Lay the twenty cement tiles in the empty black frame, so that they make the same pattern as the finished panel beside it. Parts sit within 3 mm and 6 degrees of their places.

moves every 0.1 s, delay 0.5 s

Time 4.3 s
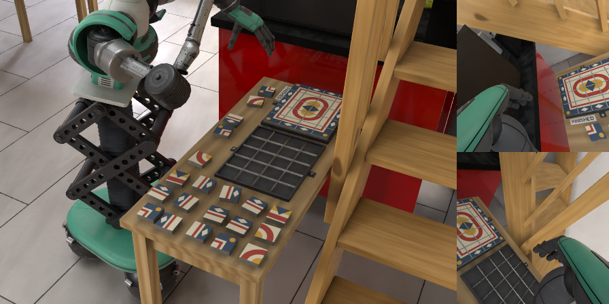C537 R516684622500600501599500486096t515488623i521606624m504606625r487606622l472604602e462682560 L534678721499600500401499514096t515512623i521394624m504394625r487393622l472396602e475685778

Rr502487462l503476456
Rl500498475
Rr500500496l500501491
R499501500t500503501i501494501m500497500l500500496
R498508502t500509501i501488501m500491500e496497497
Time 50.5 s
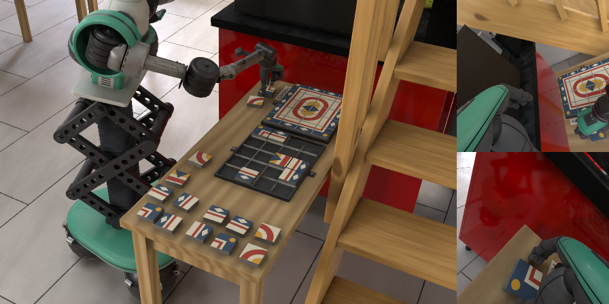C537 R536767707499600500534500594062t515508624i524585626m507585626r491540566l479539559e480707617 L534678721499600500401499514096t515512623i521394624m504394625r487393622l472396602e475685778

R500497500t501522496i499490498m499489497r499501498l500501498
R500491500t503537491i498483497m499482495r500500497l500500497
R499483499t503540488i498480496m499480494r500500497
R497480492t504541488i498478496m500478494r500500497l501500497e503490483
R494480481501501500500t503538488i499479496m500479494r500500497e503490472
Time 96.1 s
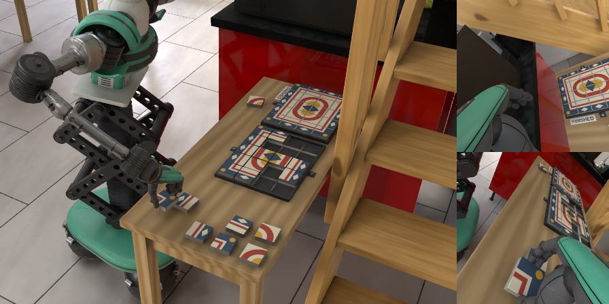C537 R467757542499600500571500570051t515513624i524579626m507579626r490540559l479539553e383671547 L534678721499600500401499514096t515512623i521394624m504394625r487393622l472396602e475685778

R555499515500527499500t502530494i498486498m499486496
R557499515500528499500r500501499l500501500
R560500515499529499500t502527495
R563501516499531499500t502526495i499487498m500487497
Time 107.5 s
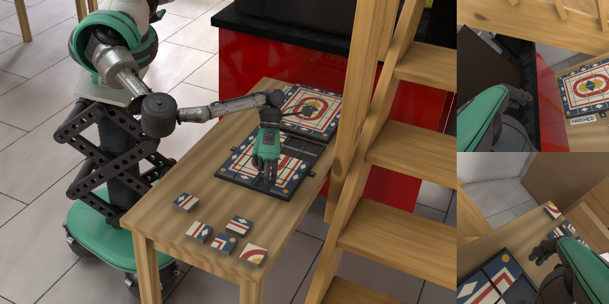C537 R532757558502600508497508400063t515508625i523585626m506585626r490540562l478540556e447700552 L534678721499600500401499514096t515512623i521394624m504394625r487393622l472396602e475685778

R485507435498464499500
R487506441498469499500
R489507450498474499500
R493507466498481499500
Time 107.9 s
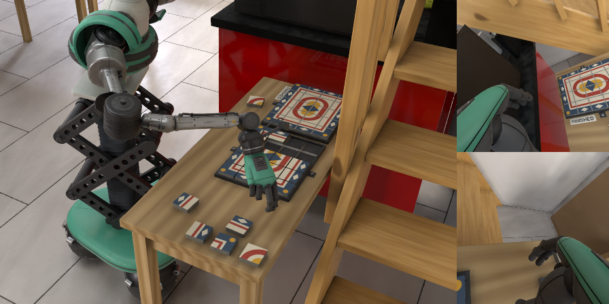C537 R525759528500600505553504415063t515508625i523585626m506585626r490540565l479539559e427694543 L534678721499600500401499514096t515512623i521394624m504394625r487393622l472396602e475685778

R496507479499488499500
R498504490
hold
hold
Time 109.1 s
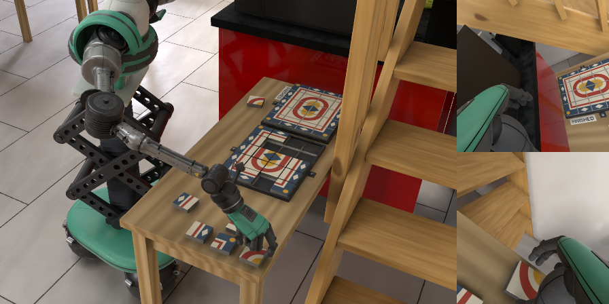C537 R519765498500600500590500456063t515508625i523585626m506585626r490540566l479540559e423694542 L534678721499600500401499514096t515512623i521394624m504394625r487393622l472396602e475685778

Rt500504500i500495500m500500499
R500499500t500506499i500497499m500497499
R500497500t501522497i499491499m500490498r500500498l500500498
R500490500t503536491i499483497m500482495r500500497
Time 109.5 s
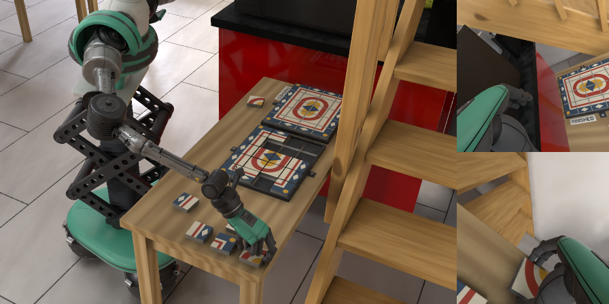C537 R519768498500600500590500456055t515511625i523581626m506581626r490540566l479540559e424695542 L534678721499600500401499514096t515512623i521394624m504394625r487393622l472396602e475685778

R500483501t503540488i498480496m500480494l501500497
R501480508500500501500t503541488i498478496m500478494r500500497
R503480518t503538489i498479496m499479494r500500497l501501498
R506482535t502533492i499482497m499482496l500500498
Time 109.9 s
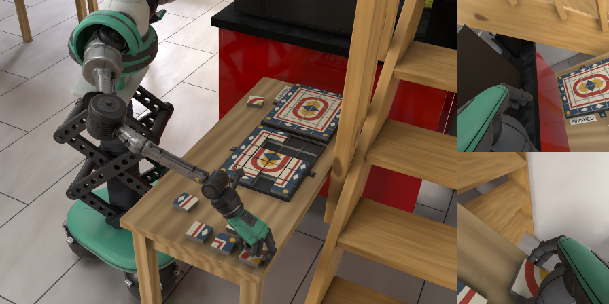C537 R519768498500600500590500456052t515513624i523580625m506580625r490540566l479540559e424695542 L534678721499600500401499514096t515512623i521394624m504394625r487393622l472396602e475685778

R509484550501500501500t502527494i499486498m500485497r500500497l500500498
R510490560t501519497i500490499m500489498l500500498
R511495563501501501500t500514498i500492499m500492498r500501497l500501498e500497500
R511500564501501501500t500511499i500494500m500493499l500501498e506498500
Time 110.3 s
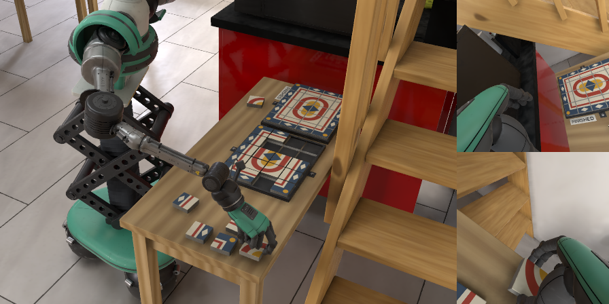C537 R520761502499600500590500456050t515514624i523579625m506579625r490540562l479540556e422692541 L534678721499600500401499514096t515512623i521394624m504394625r487393622l472396602e475685778

R512500564501501502500t500509499i499495500m500494499r500501498l500501498e511504502
R511500563t501513498i499494499m500493498r500501499e516509503
R511499563501500501500t501521497i499490498m500489497e518509504
R511500563502500501500t502528495i499487498m499486496r500502499e522510505
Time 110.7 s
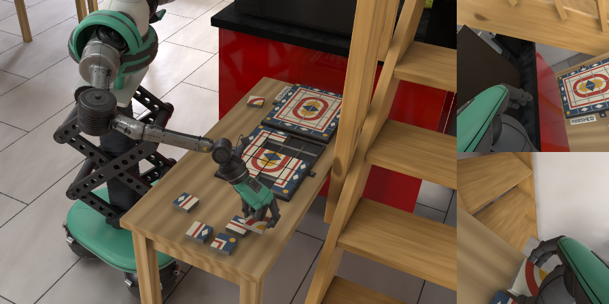C537 R523757524498600500590502456051t515513624i524579625m506579626r490540559l478540553e419690541 L534678721499600500401499514096t515512623i521394624m504394625r487393622l472396602e475685778

R511499564t502532493i499485498m499485496
R511499564501500502500
R511500564501500502500t502530494i499486498
R512499563t502529494
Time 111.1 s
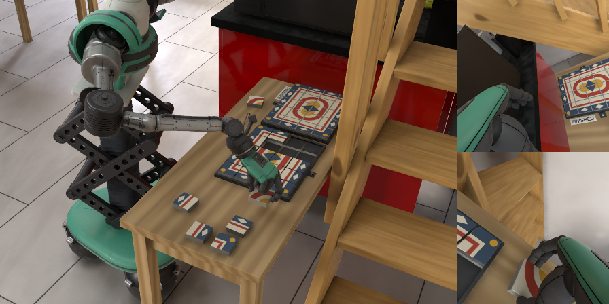C537 R527757550496600501589504455051t515512624i524578625m506578625r490542557l478541551e424692542 L534678721499600500401499514096t515512623i521394624m504394625r487393622l472396602e475685778

R511499563501500501500t502526495i499488498m500487497e537513519
R511500564501501501500t501523496i499489498m500488497e539512523
R511503562501501502500t501521497i499490499m500490498e539513527
R510505556t501519497i499491499e534512528
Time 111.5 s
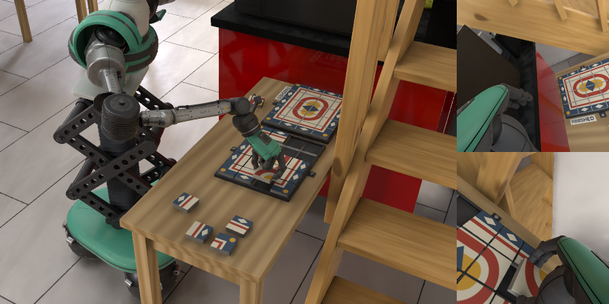C537 R531757579494600503589507455050t515513624i524578625m506578625r490543556l478541551e436698546 L534678721499600500401499514096t515512623i521394624m504394625r487393622l472396602e475685778

R507507546
R505506532i499491499m500490498
R503506520t501520497i499490499
R501504509t501522496m500488497
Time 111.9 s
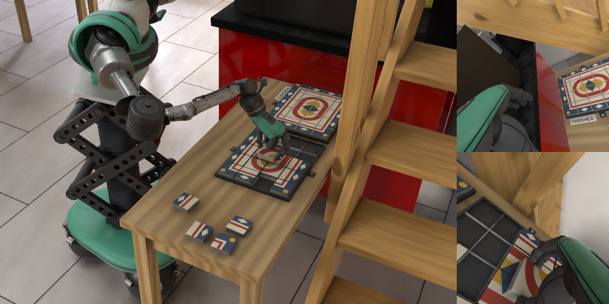C537 R535758602493600504588508454051t515513624i524578625m506578625r490543556l478541551e451703555 L534678721499600500401499514096t515512623i521394624m504394625r487393622l472396602e475685778

Rt501523496i499489498
hold
hold
hold
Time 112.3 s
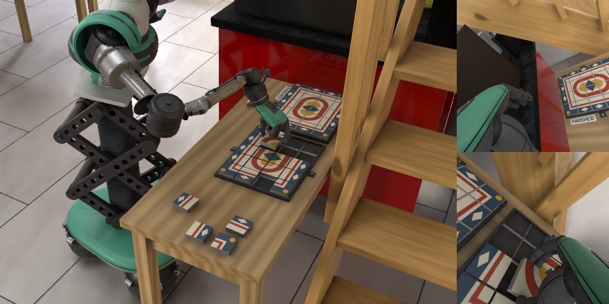C537 R537761617492600504588509454051t515513624i523579626m506579626r490543556l478541551e459707564 L534678721499600500401499514096t515512623i521394624m504394625r487393622l472396602e475685778

hold
hold
R502500500498499503500t502524496
R503501500496499506500
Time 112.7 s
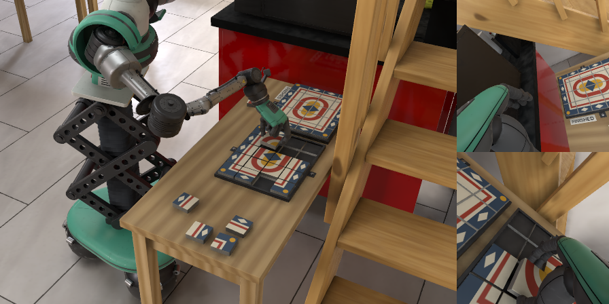C537 R537761617492600504588509454051t515513624i523579625m506579626r490543556l478541551e459707564 L534678721499600500401499514096t515512623i521394624m504394625r487393622l472396602e475685778

R502503501497499505500
R501505500
R500507500
R500507500
R499506500
R500504500
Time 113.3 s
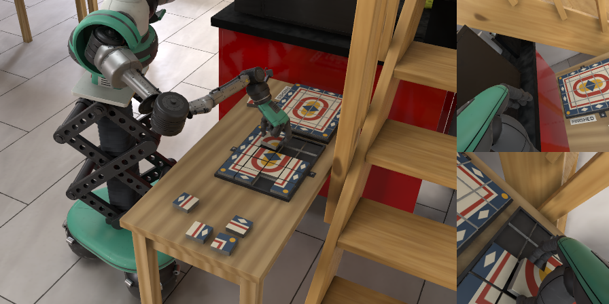C537 R538762617486599501588512455051t516513624i523579625m506579626r490543556l478541551e462707567 L534678721499600500401499514096t515512623i521394624m504394625r487393622l472396602e475685778

R500502500
hold
hold
hold
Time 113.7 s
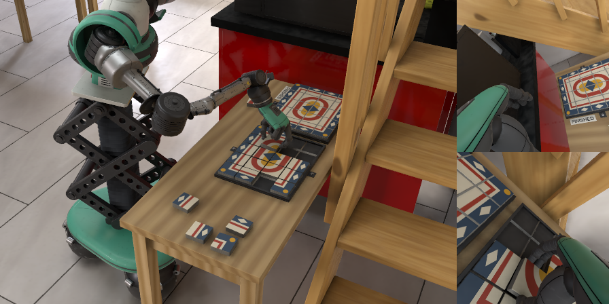C537 R538765617486599501588513455051t516513624i523579625m506579626r490543556l478541551e462708567 L534678721499600500401499514096t515512623i521394624m504394625r487393622l472396602e475685778

R499500500t500512499i500494500m500493499
Rt500501500i500499500m500499500
Rt500499500i500501500m500501500
R500499500t500499500i500502500m500502500
R500492500t500499500i500502500m500502500
R499483499t500498500i500503500m500503500
R496479492t500496500i500504500m500505500r500500503l500499503
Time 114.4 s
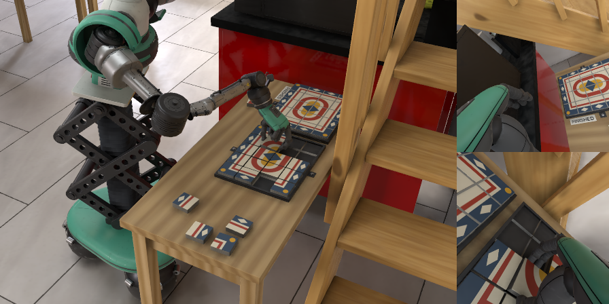C537 R538766617486599501588512455052t516512624i524579626m506579626r490543556l478541551e461708567 L534678721499600500401499514096t515512623i521394624m504394625r487393622l472396602e475685778

R493481481499500499500t500497500r500500504
R487486463r500499505l501497504e476487473
R481491447500499498500t499500500l501499505e463484464
R476495437r500497504
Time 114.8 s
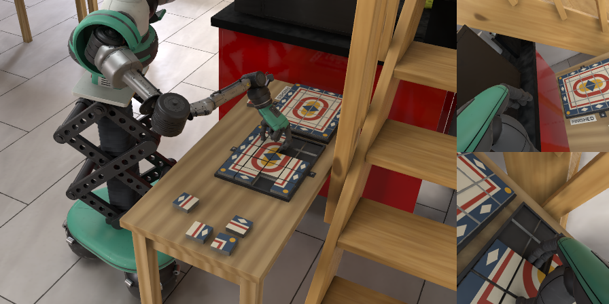C537 R538764617486599501588513455056t516511624i524581625m506581626r490543556l478541551e462708567 L534678721499600500401499514096t515512623i521394624m504394625r487393622l472396602e475685778

R475498435500499498500r500498504
R475499434500499498500l500500502
R475500434500499498500r500500502
R475500434500499498500
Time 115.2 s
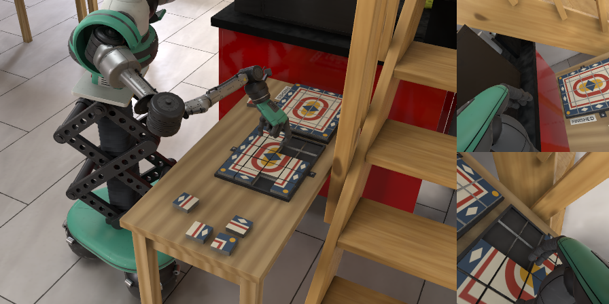C537 R533757604488599500589510455063t515508624i524585625m506586626r490542561l479539556e453703557 L534678721499600500401499514096t515512623i521394624m504394625r487393622l472396602e475685778

R475500435500499498500
R475502434500500498500
R476504434500500498500
R476506434500499498500
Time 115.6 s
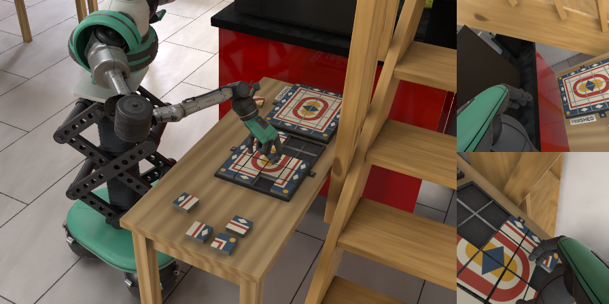C537 R525756580491600500590508456063t515508624i524585625m506586626r490540565l479539559e432696544 L534678721499600500401499514096t515512623i521394624m504394625r487393622l472396602e475685778

R475507435500499497500
R475507435
R476507436500500498500
R478507443500499498500
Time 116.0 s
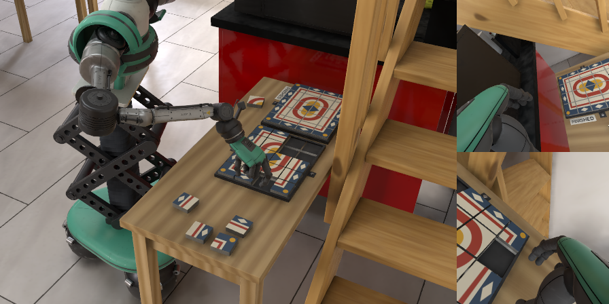C537 R515757553494600500590506457063t515508624i524585625m506586626r490540566l479539560e414687540 L534678721499600500401499514096t515512623i521394624m504394625r487393622l472396602e475685778

R481507452500499498500
R487507467
R492506479
R497504491
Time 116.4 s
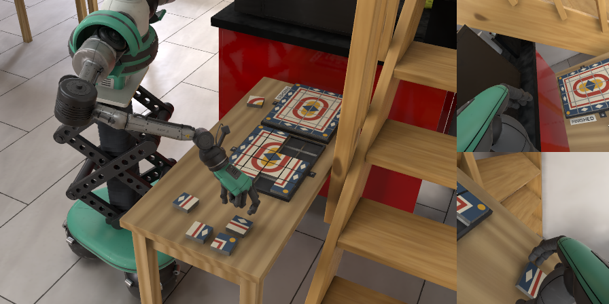C537 R506760526497600500591503458063t515508624i524585625m506586626r490540566l479539560e405681540 L534678721499600500401499514096t515512623i521394624m504394625r487393622l472396602e475685778

hold
R500500500
hold
R500500500500500499500
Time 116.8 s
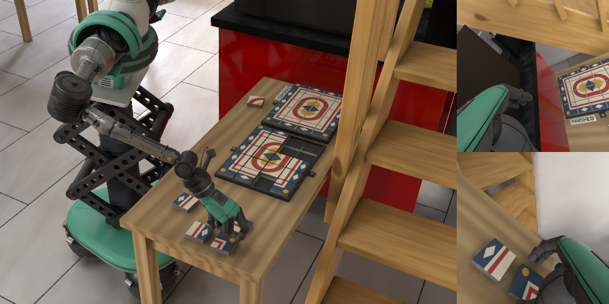C537 R500763508500600501591501459063t515508624i524585625m506586626r490540566l479539560e404681540 L534678721499600500401499514096t515512623i521394624m504394625r487393622l472396602e475685778

R500503501
R500506500
R500510500
R500511500t500503500i500497500m500497500
R500509501t500505500i500495500m500495500
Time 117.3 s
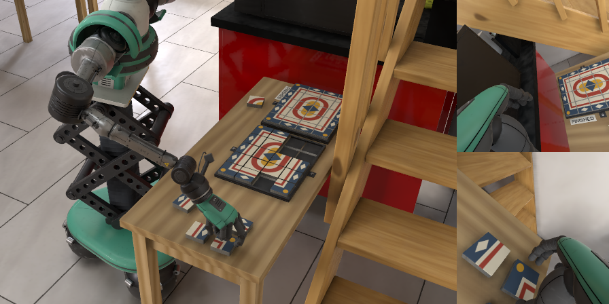C537 R500763507500600501591501459063t515508624i524585625m506586626r490540566l479539560e404681540 L534678721499600500401499514096t515512623i521394624m504394625r487393622l472396602e475685778

R500504500m500495499
R500501500t500504500i500495500m500494499
Rt500499500i500499500m500499500
Rt501515498i499493499m500493498r500500499l500500499
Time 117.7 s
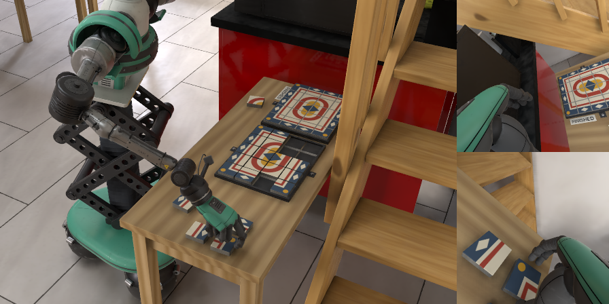C537 R500766507500600501591500459062t515508624i524585625m506586626r490540566l479539560e405682540 L534678721499600500401499514096t515512623i521394624m504394625r487393622l472396602e475685778

R499497500t502531494i499486498m499487497r500500497l501500497
R499491500t504542488i498480496m499481494
R501483501r500500497
R505480507i498479496m500479494r500500497l501500497
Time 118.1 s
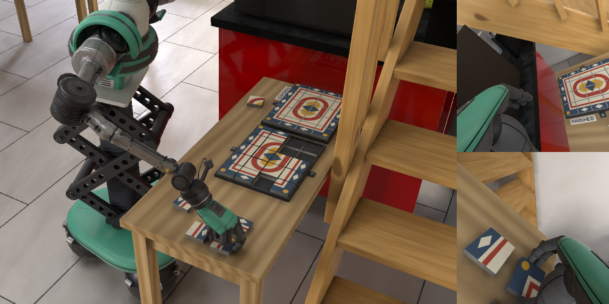C537 R500768507500600501591500459054t515511624i524580626m506580625r490540566l479539560e405682540 L534678721499600500401499514096t515512623i521394624m504394625r487393622l472396602e475685778

R511481516t503536490i499480496m500481495
R521483532t502531492i499483497m500484496r500500497
R531485546500501500500t501524495i499487498m499487497r500500497l500500498
R537491555t501518497i499490499m499490498l500500498
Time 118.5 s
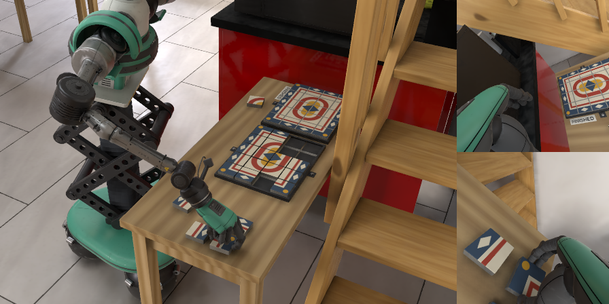C537 R500765507500600501591500459050t515515624i523579625m506579625r490540563l479539557e404681540 L534678721499600500401499514096t515512623i521394624m504394625r487393622l472396602e475685778

R539496557500501500500t501514498i499492499m500493499r499501498l500501498
R539499558500501500500t501511499i500494500e532517500
R539499557t501513498i500493499l500501499e536519503
R539498557t501519497i499490499m499490498r500501499l500501499e541520506
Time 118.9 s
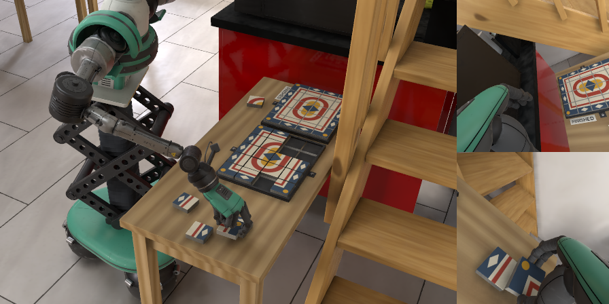C537 R509758522500600501591500458051t515514624i524579625m506579625r491540559l479539553e406682540 L534678721499600500401499514096t515512623i521394624m504394625r487393622l472396602e475685778

R537501558500501500500t502529494i499486498m499486497r500502499e542521509
R538499558t502532493i498484497m499485496l500501499e546519513
R539499558500501500500
R538499558t502531493r500501499
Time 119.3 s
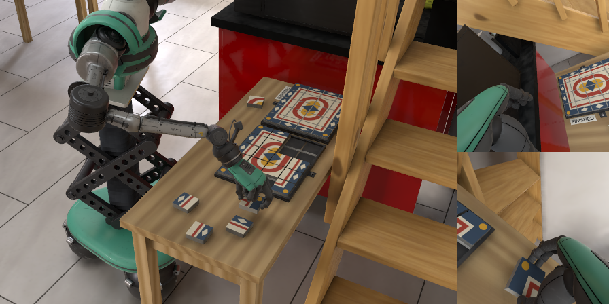C537 R525757545500600501590500457051t515513624i524579625m507579625r490541557l479540552e418689541 L534678721499600500401499514096t515512623i521394624m504394625r487393622l472396602e475685778

R538500558500501500500t502529494i499486498m500487497
R538499557t502527495i499487498m500488497
R538499558500501499500t502524496i499488499m500489498e548509536
R538501558t502522497i499490499m500490498e547506541
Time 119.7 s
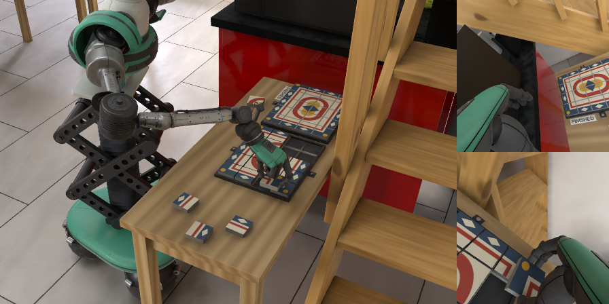C537 R540757569500600501590500456050t514513624i523578625m506579625r490542556l478541551e436697546 L534678721499600500401499514096t515512623i521394624m504394625r487393622l472396602e475685778

R537503557500501500500t502520497e544505545
R533506550t501519497i499490499m500491498e537505545
R527506542e528503541
R519506529t501520497m500490498e518502530
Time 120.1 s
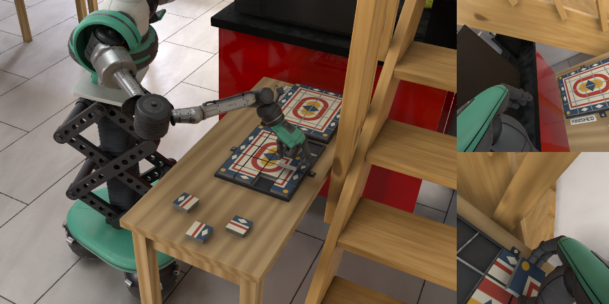C537 R555758593500600501589500455051t515513624i523579626m506579625r490543556l478542551e456703559 L534678721499600500401499514096t515512623i521394624m504394625r487393622l472396602e475685778

R511506518t501523496i499488498m500489497e511502520
R505505507
hold
hold
